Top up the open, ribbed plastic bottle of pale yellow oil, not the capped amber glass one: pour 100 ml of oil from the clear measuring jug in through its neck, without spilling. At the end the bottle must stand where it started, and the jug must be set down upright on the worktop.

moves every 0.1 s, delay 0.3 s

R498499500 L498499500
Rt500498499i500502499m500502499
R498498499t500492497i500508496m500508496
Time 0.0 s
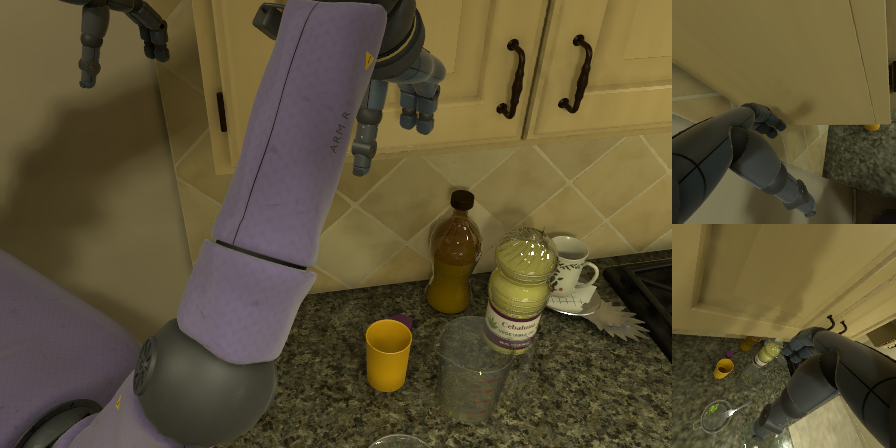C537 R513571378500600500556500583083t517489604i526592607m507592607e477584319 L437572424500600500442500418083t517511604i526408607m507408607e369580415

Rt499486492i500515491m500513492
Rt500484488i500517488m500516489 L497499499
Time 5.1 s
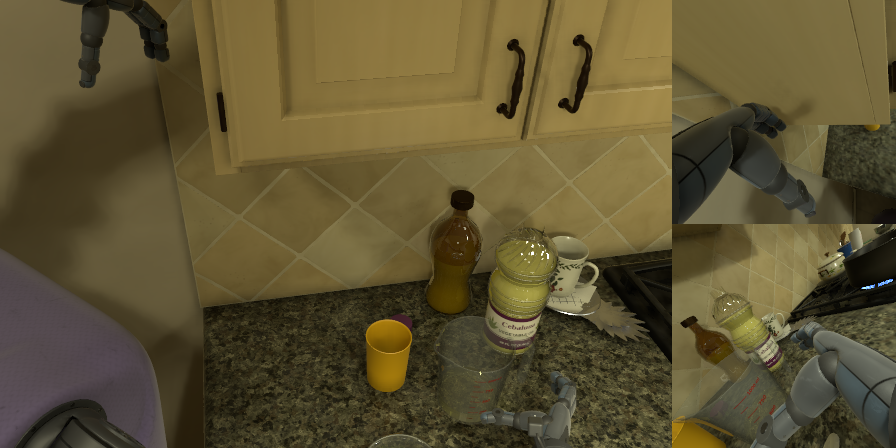C537 R568694399451534580586505551083t517469591i526613592m507613592e505678315 L437571424500600500443500418083t517511604i526408607m507408607e369580415

R486508518
R488506515
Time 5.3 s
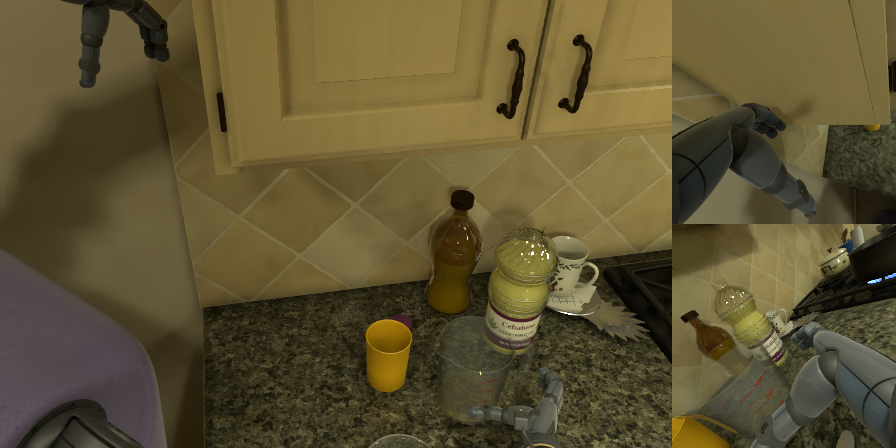C537 R565696403451534580586505551083t517469591i526613592m507613592e504680315 L437571424500600500443500418083t517511604i526408607m507408607e369580415

R489504513
R491503511
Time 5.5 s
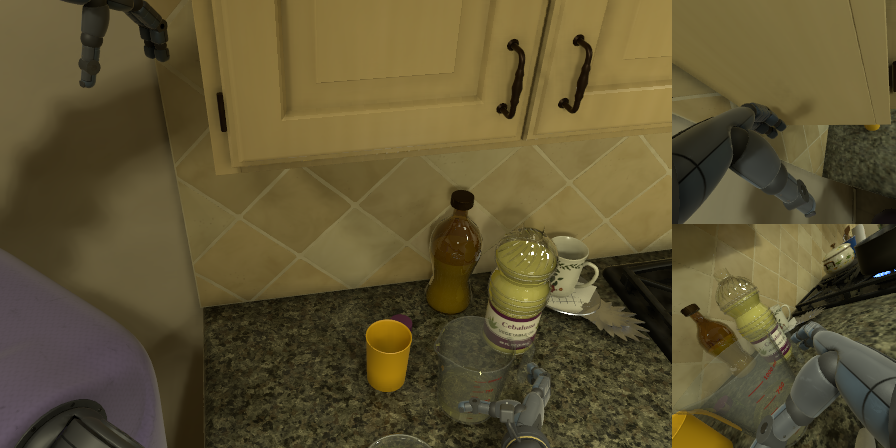C537 R562698408451534580586505551083t517469591i526613592m507613592e503682316 L437571424500600500443500418083t517511604i526408607m507408607e369580415

R493502508
R495500505
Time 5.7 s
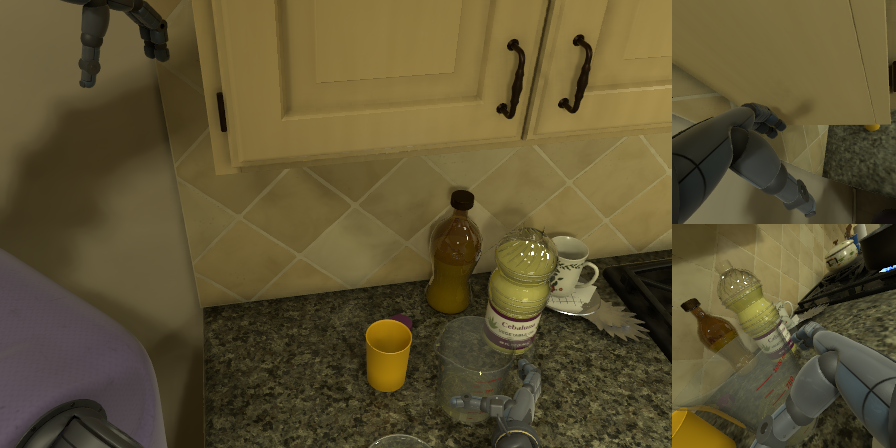C537 R560700411451534580586505551083t517469591i526613592m507613592e503683317 L437571424500600500443500418083t517511604i526408607m507408607e369580415

R497499503
hold
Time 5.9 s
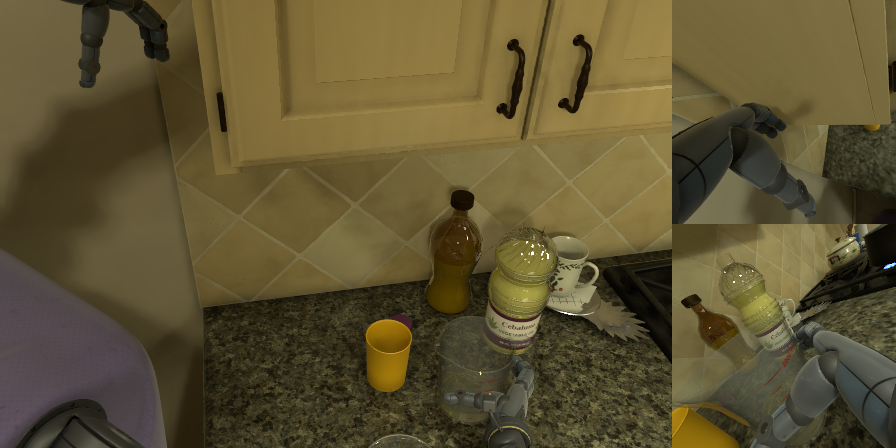C537 R558701414451534580586505551083t517469591i526613592m507613592e502684318 L437571424500600500443500418083t517511604i526408607m507408607e369580415

R498499500
hold
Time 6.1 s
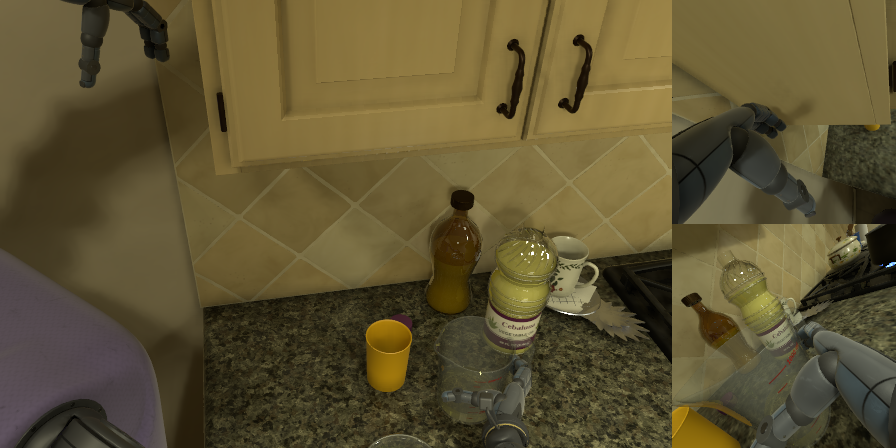C537 R557702415451534580586505551083t517469591i526613592m507613592e502685319 L437571424500600500443500418083t517511604i526408607m507408607e369580415

hold
hold
hold
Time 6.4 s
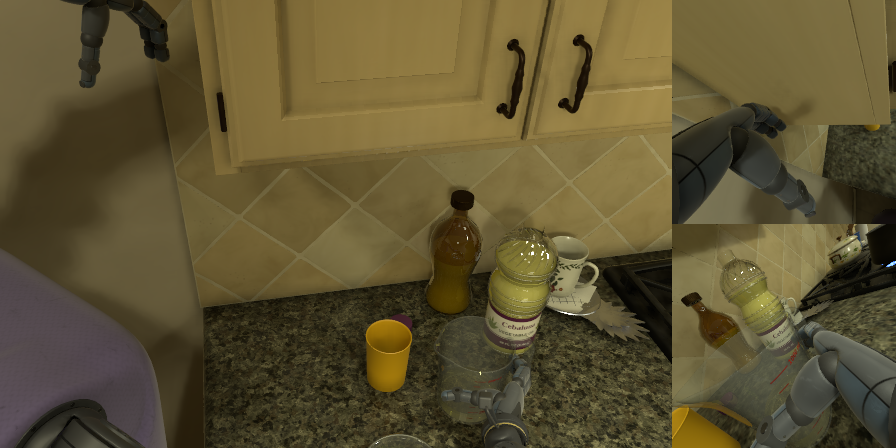C537 R557702415451534580586505551083t517469591i526613592m507613592e502685319 L437571424500600500443500418083t517511604i526408607m507408607e369580415

R497497499
R497496499
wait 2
